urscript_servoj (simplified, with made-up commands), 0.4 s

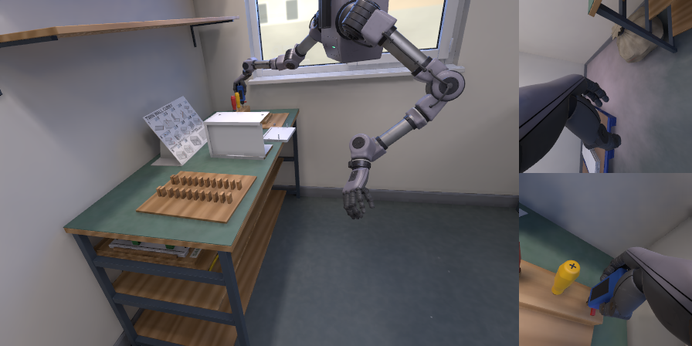R joints 28 50 51 43 -51 0, 505 -746 984, 3 -1 -100, 88 -48 3, 37, tips 3 19 123, 22 69 125, 5 74 126, -13 77 122, -32 67 110. L joints -52 24 105 -39 -55 60, 108 502 816, -31 47 -83, -88 -48 6, 65, tips 15 -6 124, 24 -87 125, 5 -87 125, -14 -86 122, -36 -87 109. Torso joints 559. Base. Camera 439 1276 1417, 0 -88 -47, -99 6 -11
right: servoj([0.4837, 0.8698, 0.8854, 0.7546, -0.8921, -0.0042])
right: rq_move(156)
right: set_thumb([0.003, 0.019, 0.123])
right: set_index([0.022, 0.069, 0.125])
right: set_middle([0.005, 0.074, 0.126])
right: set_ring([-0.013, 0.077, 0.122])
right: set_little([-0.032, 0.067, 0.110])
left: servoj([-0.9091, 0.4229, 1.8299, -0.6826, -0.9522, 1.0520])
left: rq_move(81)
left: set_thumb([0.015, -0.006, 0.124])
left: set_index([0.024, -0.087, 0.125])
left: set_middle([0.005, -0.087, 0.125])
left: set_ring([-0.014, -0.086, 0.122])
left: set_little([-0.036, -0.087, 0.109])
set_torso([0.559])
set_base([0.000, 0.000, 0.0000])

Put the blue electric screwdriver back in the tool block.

right: servoj([0.4837, 0.8708, 0.8878, 0.7533, -0.8947, -0.0026])
right: rq_move(136)
right: set_thumb([0.005, 0.015, 0.123])
right: set_index([0.023, 0.076, 0.125])
right: set_middle([0.005, 0.080, 0.126])
right: set_ring([-0.014, 0.083, 0.122])
right: set_little([-0.034, 0.074, 0.110])
left: servoj([-0.9090, 0.4225, 1.8293, -0.6841, -0.9518, 1.0529])
left: rq_move(82)
left: set_thumb([0.015, -0.007, 0.124])
left: set_ring([-0.014, -0.087, 0.122])
left: set_little([-0.037, -0.087, 0.109])
set_base([0.000, 0.000, -0.0001])
